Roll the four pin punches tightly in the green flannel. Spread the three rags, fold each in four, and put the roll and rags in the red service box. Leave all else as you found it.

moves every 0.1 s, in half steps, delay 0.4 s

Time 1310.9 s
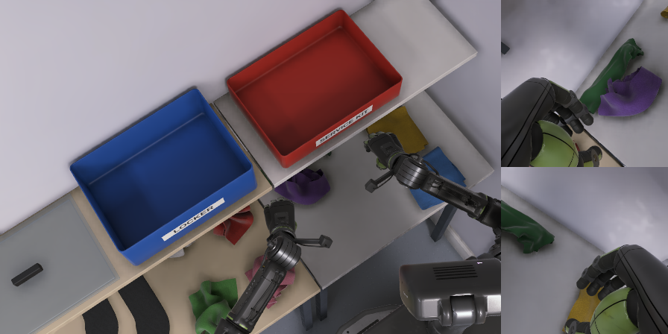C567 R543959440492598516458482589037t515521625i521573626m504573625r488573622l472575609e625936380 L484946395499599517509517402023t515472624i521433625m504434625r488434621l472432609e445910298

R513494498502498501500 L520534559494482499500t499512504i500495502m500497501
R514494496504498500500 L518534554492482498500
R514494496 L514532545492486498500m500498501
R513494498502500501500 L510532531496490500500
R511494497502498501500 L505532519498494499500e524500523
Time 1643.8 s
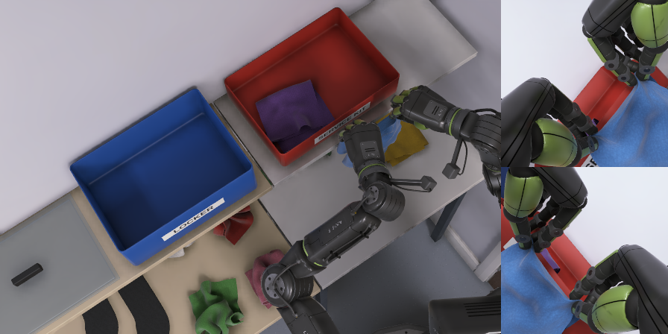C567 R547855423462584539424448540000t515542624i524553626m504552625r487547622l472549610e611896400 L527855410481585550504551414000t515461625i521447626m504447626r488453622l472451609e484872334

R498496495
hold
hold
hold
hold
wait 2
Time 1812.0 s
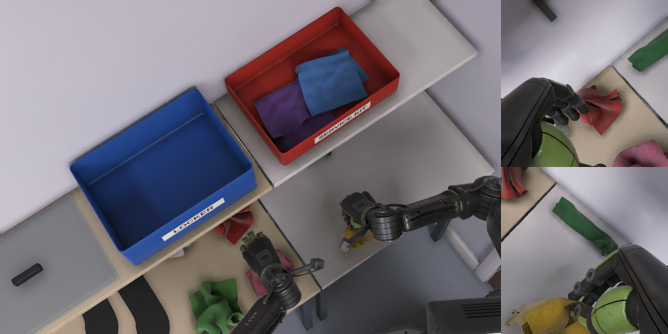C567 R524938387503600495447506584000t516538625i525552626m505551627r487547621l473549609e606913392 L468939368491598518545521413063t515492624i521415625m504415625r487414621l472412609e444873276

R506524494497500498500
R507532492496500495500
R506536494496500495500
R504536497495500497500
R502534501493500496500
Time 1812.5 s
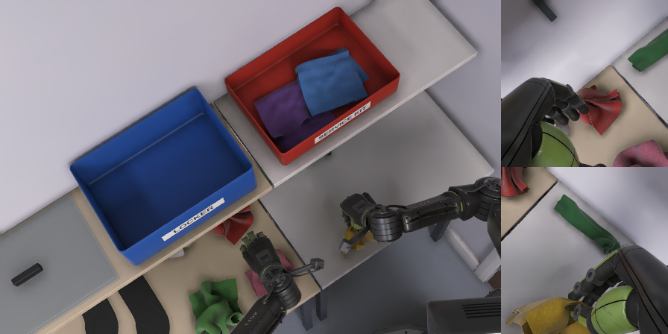C567 R524940387503600495447506584000t516538625i525552626m505551627r487547621l473549609e606913391 L468939368491598518545521413063t515492624i521415625m504415625r487414621l472412609e444873276

R499532506493500496500
R493532512495498497500
R491530516495500497500
R490530517493500496500
R489528519493500496500
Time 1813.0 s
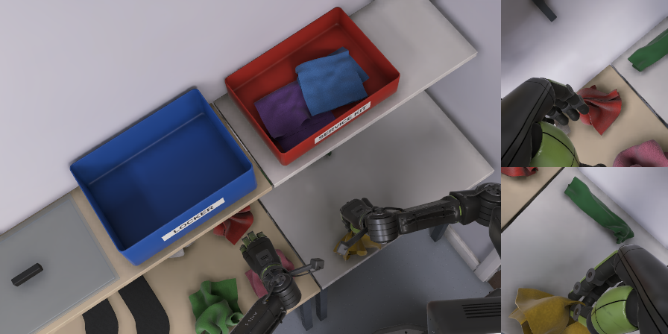C567 R525951386508599489447514584000t516538625i525552626m505551627r487547621l473549609e608917389 L468939368491598518545521413063t515492624i521415625m504415625r487414621l472412609e444873276

R488528521495500497500e488496500
R488526521495500497500
R488526521493500496500
R487526523493500496500
R486526524493500496500
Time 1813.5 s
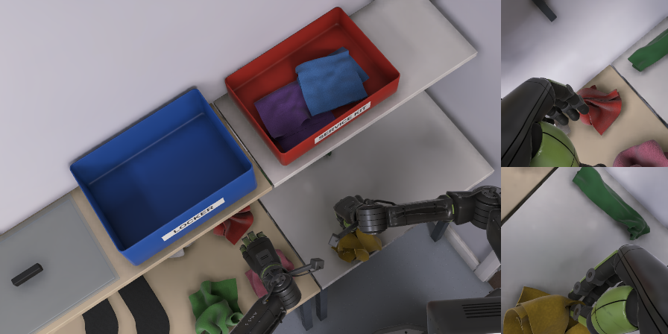C567 R522960391512598483448521583000t516538625i525552626m505551627r487547621l473549609e606918388 L468939368491598518545521413063t515492624i521415625m504415625r487414621l472412609e444873276

R487524523495500497500
R486524524495500497500
R486524524495500497500
R486522524497500498500
R486520524496500500500
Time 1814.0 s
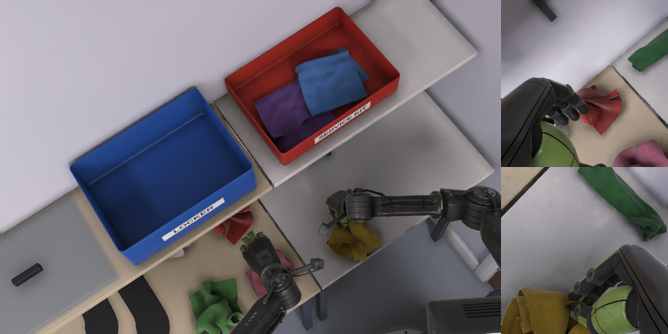C567 R518968397516596476448529581000t516538625i525552626m505551627r487547621l473549609e601918387 L468939368491598518545521413063t515492624i521415625m504415625r487414621l472412609e444873276

R489516519
R493510512498500499500
R499504506
R501500503
hold
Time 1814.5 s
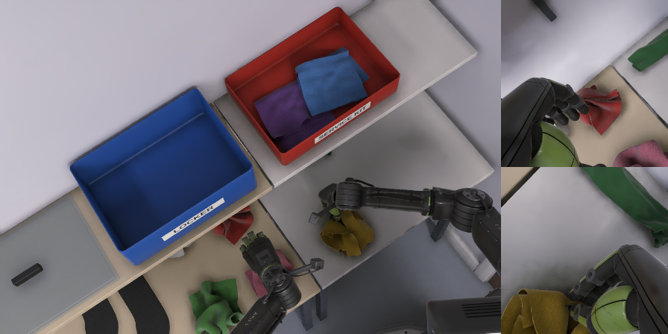C567 R514975404518594472449534579000t516538625i525552626m505551627r487547621l473549609e595917386 L468939368491598518545521413063t515492624i521415625m504415625r487414621l472412609e444873276

hold
Rt503530486
R502496501t501520491i495491495m499496496r500506501l498506501
R501496503t500500498i496506499m499512500r499517502l498518501
R498496503t499485500i498517500m499517499r500521501l499526500
R498496503t500480501i499519499m500515499r500519499l501519499
R501496503i499516500m500513499r501511499l502509499
R501498503502502501500t500493500i499507499m500507499l501503499
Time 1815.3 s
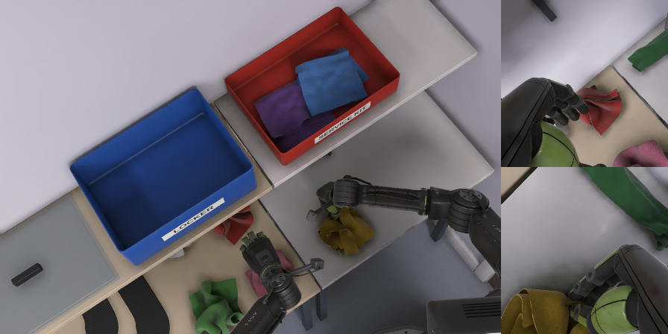C567 R513976405519594471449534579000t516538624i524552626m505551627r487548621l472550610e593917385 L468939368491598518545521413063t515492624i521415625m504415625r487414621l472412609e444873276

R500498504i500501500
R500496504m500501500r500501500
hold
R501496503
hold
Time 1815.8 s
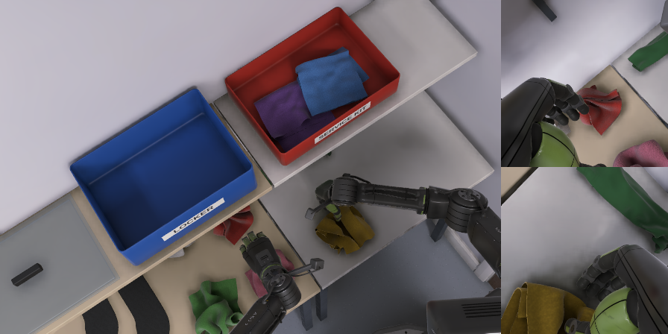C567 R512975406518594472450534580037t515521624i521573625m504572625r487572622l472574609e592916386 L468939368491598518545521413063t515492624i521415625m504415625r487414621l472412609e444873276

hold
hold
R501488503502500501500
R501476507504500505500
R501462510508500507500
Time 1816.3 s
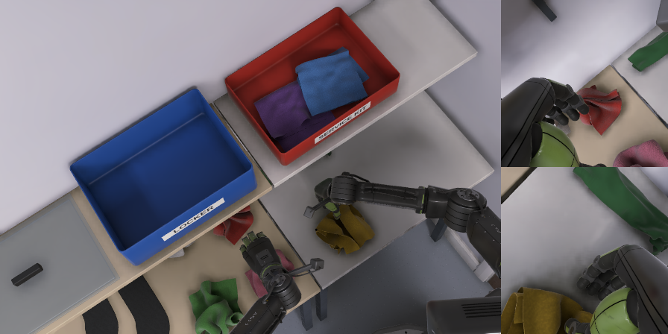C567 R512975407518594472450534580037t515521624i521572625m504573625r487573622l472575609e591916386 L468939368491598518545521413063t515492624i521415625m504415625r487414621l472412609e444873276

R505456512512500507500
R511454513514500508500
R519456515513500510500e533488519
R525460516515500511500
R531464515515500511500
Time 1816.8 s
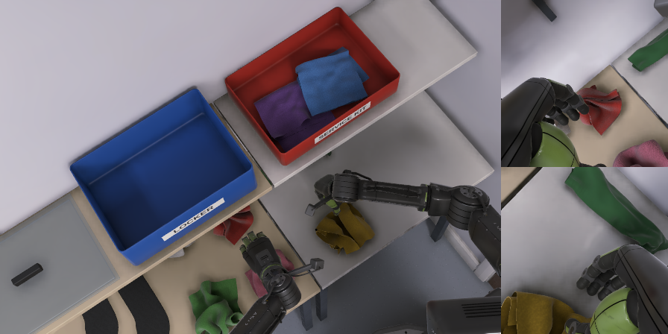C567 R511971409516596475449530581037t515521624i521572625m504573625r487573622l472575609e593915387 L468939368491598518545521413063t515492624i521415625m504415625r487414621l472412609e444873276

R530472512511500509500
R523480508509500505500
R511488504
hold
hold
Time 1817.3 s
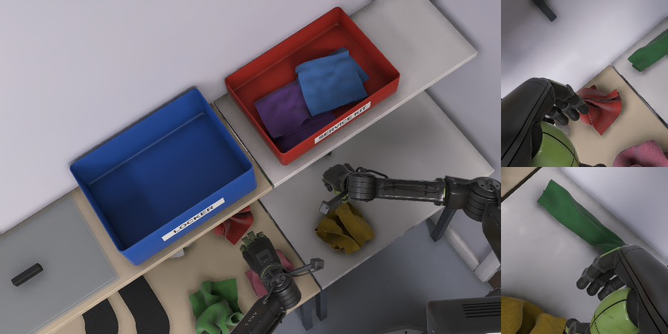C567 R516959414506599489447512584037t515521624i521572625m504573625r487573622l472575609e603913391 L468939368491598518545521413063t515492624i521415625m504415625r487414621l472412609e444873276

hold
hold
R503498499e496520486
Re489540471
Re485548462
Re481546460
